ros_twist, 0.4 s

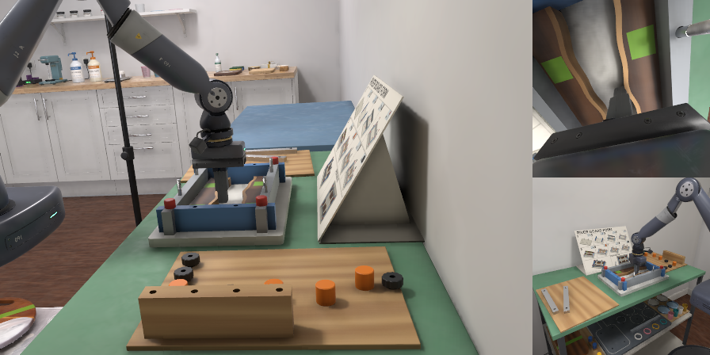R 508 210 40, 0 0 -100, -100 -2 0, 0. Base. Camera 736 -790 379, -12 95 -28, 99 11 -7

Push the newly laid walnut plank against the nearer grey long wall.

twist: {linear: {x: 0.005, y: 0.000, z: 0.004}, angular: {x: 0.00, y: 0.00, z: 0.00}}
gripper: {position: 0.000}
cmd_vel: {linear: {x: 0.000, y: 0.000}, angular: {z: 0.000}}
